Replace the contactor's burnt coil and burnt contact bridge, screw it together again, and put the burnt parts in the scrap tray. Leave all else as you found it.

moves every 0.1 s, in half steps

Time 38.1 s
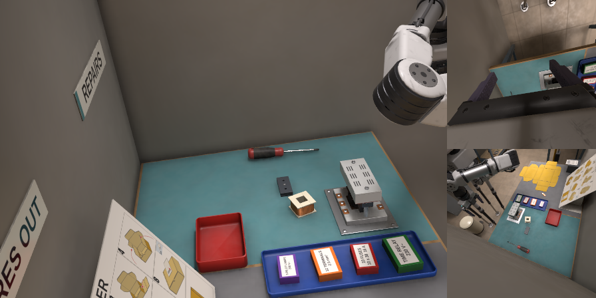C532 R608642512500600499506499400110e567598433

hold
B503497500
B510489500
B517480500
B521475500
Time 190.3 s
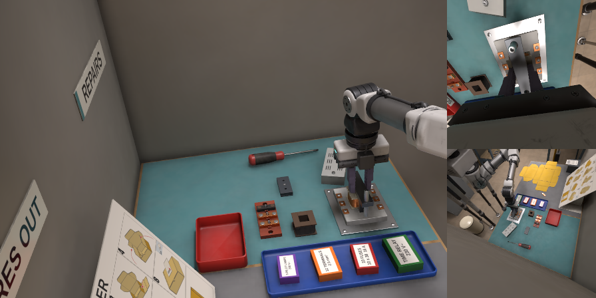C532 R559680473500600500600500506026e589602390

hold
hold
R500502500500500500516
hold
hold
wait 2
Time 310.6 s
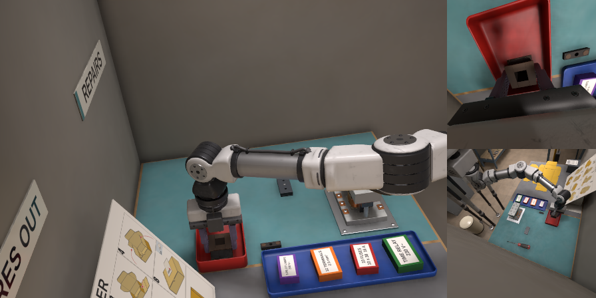C532 R476690446500600500600500505050e561623417

R500506500
R500508500
R500508500
R502508499
R500498500
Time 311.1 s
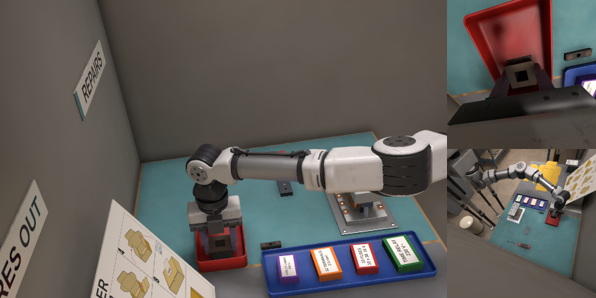C532 R476691446500600500600500505050e561624417

hold
hold
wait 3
R500500500500500500510
R500500500500500500509
hold
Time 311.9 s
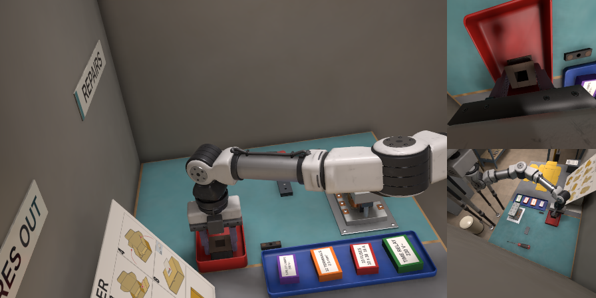C532 R476691446500600500600500505052e561624417

hold
hold
hold
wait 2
R500474500
R503446501
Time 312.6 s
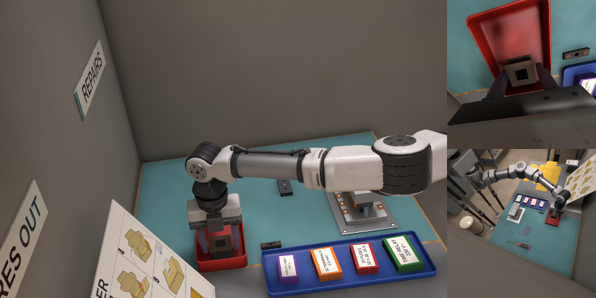C532 R476688446500600500600500505059e561623417

R509424501
R522428503e516456484
R563462511e538458450
R605502519e560470420
R617524519e562484419
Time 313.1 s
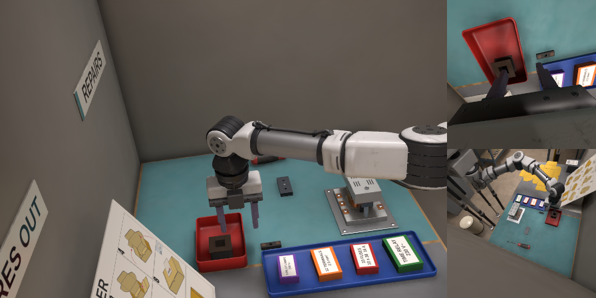C532 R491678448500600500600500505059e569614407

R605524519500498500500e552488439
R581520516e539494458
R556514511e527496472
R528508503
R509504501
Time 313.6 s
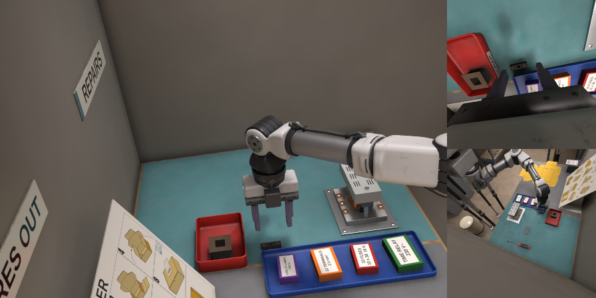C532 R506682451499600500600501506059e578612397

hold
hold
R497516499
R497530497
R494532494
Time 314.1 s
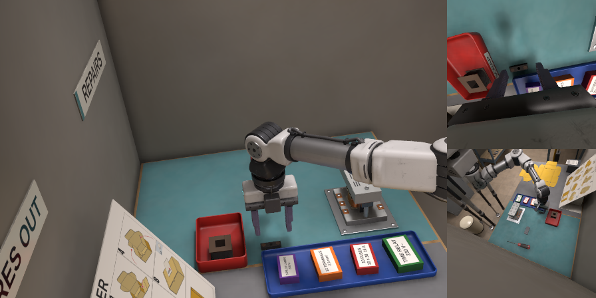C532 R506686450500600500600500506059e577614397

R493524492
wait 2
R500500500
hold
R499502498
R494512496
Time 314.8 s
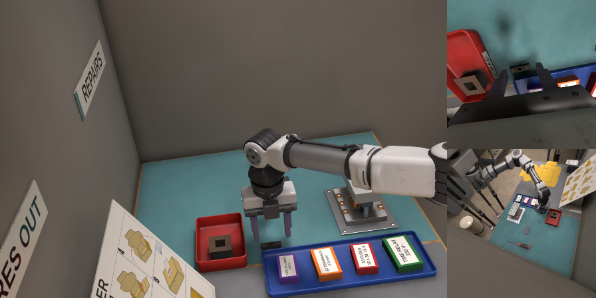C532 R505688449500600500600500506059e577616396

R491522492
R494530494
R497528497e496512501
R500518500e497500503
Re497498503
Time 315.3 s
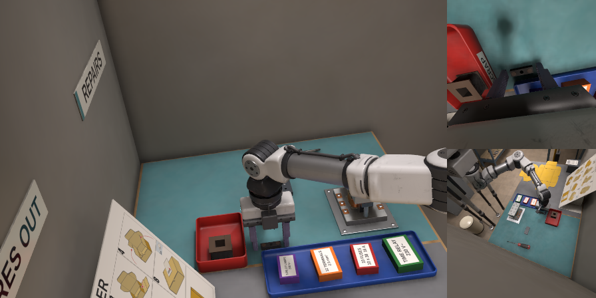C532 R504694448500600500600500506059e576619397

hold
R500500500500500500481
hold
hold
hold
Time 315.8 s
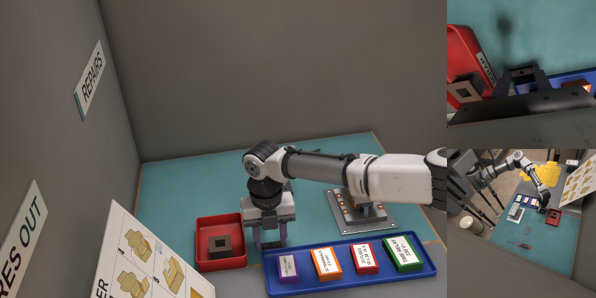C532 R504694448500600500600500506046e576619397

hold
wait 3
R503482501
R506464506
R510452511
R513454515
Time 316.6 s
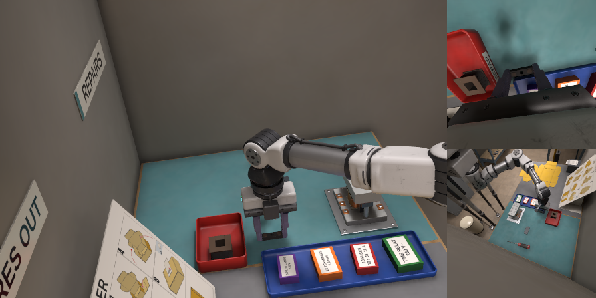C532 R505688450500600500600500506046e577616397

R514462510
R512470505
R507484502e506488498
R503494501e503490501
hold
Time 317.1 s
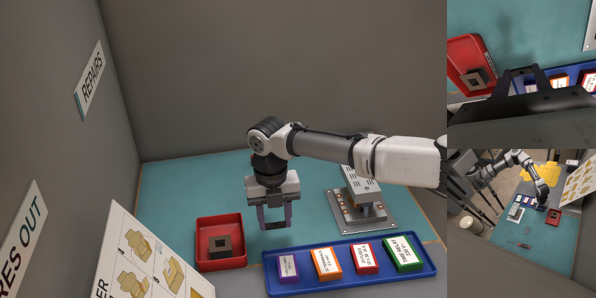C532 R507682451500600500600500506046e578612396

hold
R473498509
R440498517
R410500527
R394500530500502500500e432518583
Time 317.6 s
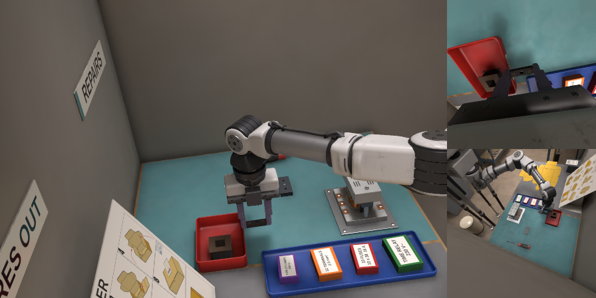C532 R497682454500600500600500506046e571615404

R398498529
R409498525
R432500518
R452500513
R475498506
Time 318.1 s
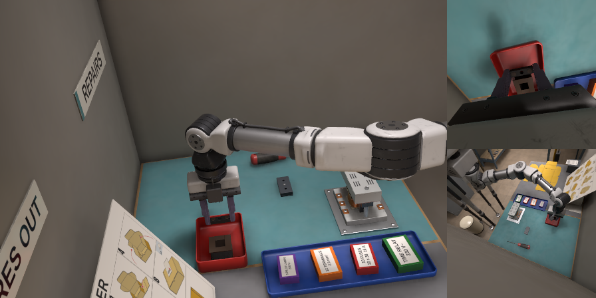C532 R476682460500600500600500505046e559619423

hold
hold
hold
R500514500
R499530503
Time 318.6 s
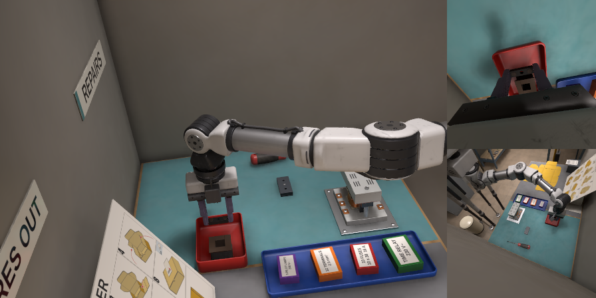C532 R475682460500600500600500505046e558620424

R499540503
R499536503e497512503
R500530500
R500522500
R502514499
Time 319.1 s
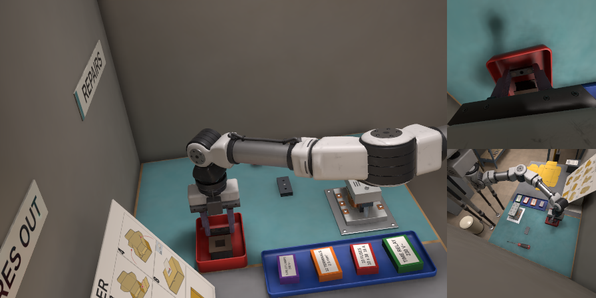C532 R475691461500600500600500505046e558624424

hold
hold
hold
R500502500
R500506500
R500508500
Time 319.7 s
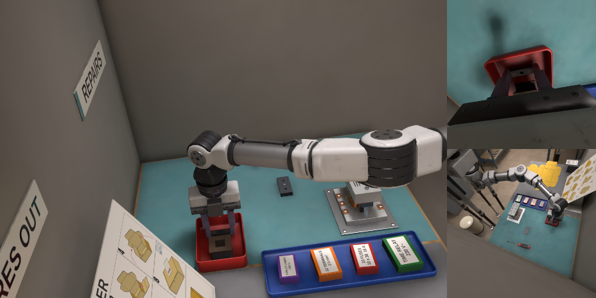C532 R475692460500600500600500505046e558625424

R500510500
R500510500
R500510500
R500500500
hold
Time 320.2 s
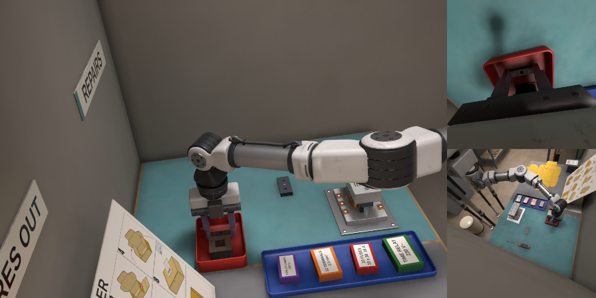C532 R475693460500600500600500505046e557625424

hold
hold
hold
hold
R500500500500500500510
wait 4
